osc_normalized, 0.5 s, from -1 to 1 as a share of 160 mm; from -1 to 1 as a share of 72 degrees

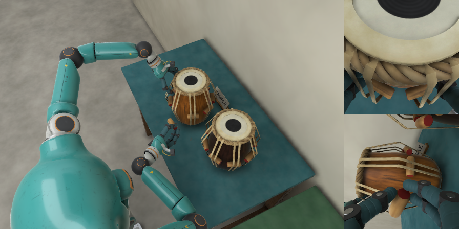R 458 159 929, 89 43 -16, -3 -29 -96, 12, tips 0 -16 145, 12 10 144, -12 18 147. L 571 351 965, 38 -40 -84, -73 -68 -1, 87, tips 0 49 146, 12 -52 146, -12 -58 147. Base. Camera 204 -412 1919, 23 53 -81, 87 -49 -7

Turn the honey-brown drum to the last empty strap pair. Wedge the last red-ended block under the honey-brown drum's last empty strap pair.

[0.135, 0.034, 0.004, 0.004, 0.004, -0.061, 1.00, 0.000, 0.000, 0.000, 0.000, 0.000, 0.000, 0.000, 0.000, 0.000, -0.006, 0.007, 0.006, 0.000, 0.000, 0.000, -0.51, 0.000, 0.178, 0.008, 0.000, -0.225, 0.013, 0.000, -0.181, -0.005, 0.000, 0.000, 0.000]
